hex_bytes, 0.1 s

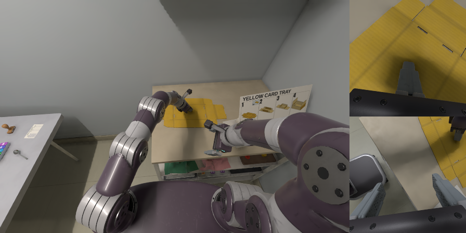R 156 541 290, -26 90 35, 28 -28 92, 94. L 107 713 626, 53 79 31, 50 1 -87, 0. Base. Camera 734, 0 78 62, 100 0 0

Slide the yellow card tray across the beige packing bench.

8008008008008008000007AD7DA7D07D87DC827FFF800800800
